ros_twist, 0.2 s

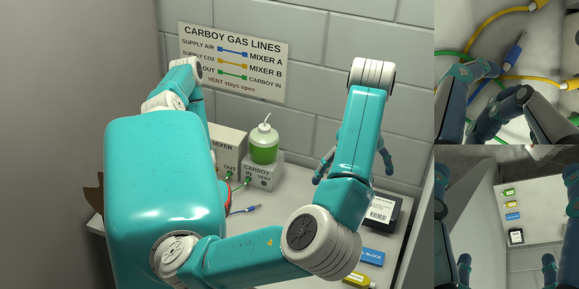R 363 -211 708, 0 0 -100, 0 100 0, 126, tips 0 -73 123, 72 0 123, 0 72 123, -72 0 123. L 138 522 52, -8 46 -89, -14 88 46, 0, tips 0 -23 79, 18 0 123, 0 6 96, -18 0 123. Base. Camera -12 -948 1426, 12 77 -63, 99 -16 -2

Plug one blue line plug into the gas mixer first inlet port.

right_twist: {linear: {x: 0.000, y: 0.000, z: 0.000}, angular: {x: 0.00, y: 0.00, z: 0.00}}
right_gripper: {position: 0.126}
right_thumb: {thumb_x: 0.000, thumb_y: 0.000, thumb_z: 0.000}
right_index: {index_x: 0.000, index_y: 0.000, index_z: 0.000}
right_middle: {middle_x: 0.000, middle_y: 0.000, middle_z: 0.000}
right_ring: {ring_x: 0.000, ring_y: 0.000, ring_z: 0.000}
left_twist: {linear: {x: 0.000, y: -0.003, z: 0.000}, angular: {x: 0.00, y: 0.00, z: 0.07}}
left_gripper: {position: 0.000}
left_thumb: {thumb_x: 0.000, thumb_y: 0.000, thumb_z: 0.000}
left_index: {index_x: 0.000, index_y: 0.000, index_z: 0.000}
left_middle: {middle_x: 0.000, middle_y: 0.000, middle_z: 0.000}
left_ring: {ring_x: 0.000, ring_y: 0.000, ring_z: 0.000}
cmd_vel: {linear: {x: 0.000, y: 0.000}, angular: {z: 0.00}}
